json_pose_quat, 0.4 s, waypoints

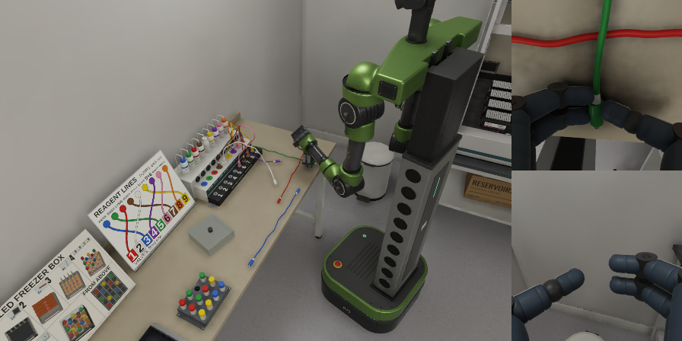R 328 -639 930, 53 -84 -6, -84 -54 8, 22, tips 0 -20 130, 12 19 131, -12 19 131. L 421 50 797, -11 -2 -99, 27 -96 -1, 5, tips 0 11 125, 12 -10 127, -12 -11 130. Base. Camera -507 1256 2121, 56 -49 -67, -71 -70 -7
{"right": {"position": [0.328, -0.639, 0.930], "rotation": [0.354, 0.652, -0.327, 0.585], "gripper": 0.022, "thumb": [0.000, -0.020, 0.130], "index": [0.012, 0.019, 0.131], "middle": [-0.012, 0.019, 0.131]}, "left": {"position": [0.421, 0.050, 0.797], "rotation": [0.002, 0.989, 0.134, -0.057], "gripper": 0.005, "thumb": [0.000, 0.011, 0.125], "index": [0.012, -0.010, 0.127], "middle": [-0.012, -0.011, 0.130]}, "base": [0.000, 0.000, 0.000]}

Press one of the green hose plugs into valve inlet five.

{"right": {"position": [0.329, -0.639, 0.930]}, "left": {"position": [0.420, 0.050, 0.803], "rotation": [0.001, 0.989, 0.134, -0.061], "gripper": 0.000, "thumb": [0.000, -0.005, 0.113], "index": [0.012, 0.004, 0.121], "middle": [-0.012, 0.006, 0.119]}}
